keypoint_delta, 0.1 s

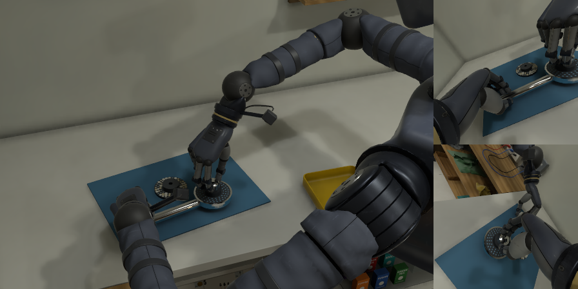R -4 865 1055, 0 100 0, -65 1 -76, 21, tips 14 29 124, 24 65 125, 6 65 125, -10 42 57, -21 41 52. L -146 900 972, 19 91 38, 45 26 -85, 12, tips 16 -32 124, 22 -58 125, 5 -60 124, -12 -59 121, -28 -56 109. Base. Camera 926, 0 58 81, 100 0 0

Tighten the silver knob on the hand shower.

R499500500495500483505500515t504519494i499491498m500492497r499501499l500500500 L500502500494496510505502490t502472488i499512496m500511495r500506498l500500500 B500500500
